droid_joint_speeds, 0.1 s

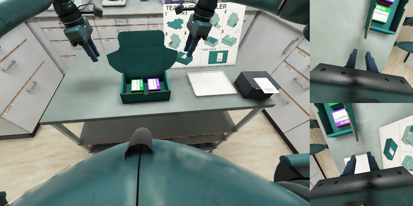R joints 106 29 -108 61 116 -84 -61, 590 -192 1041, -1 17 -98, 100 0 -1, 34. L joints 95 31 -86 64 99 -93 -55, 584 194 1042, 0 -17 -99, -100 -1 0, 26. Torso joints 400. Base. Head -5 52. Camera 104 -7 1321, 61 -5 -79, -9 -100 0

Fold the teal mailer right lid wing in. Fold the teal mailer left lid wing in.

[0.00, 0.02, 0.01, 0.00, 0.02, -0.01, -0.01, 0.72, 0.01, 0.00, 0.00, 0.02, 0.00, 0.00, 0.02, 0.76, 0.000, 0.000, 0.000, 0.00, 0.00, 0.00]
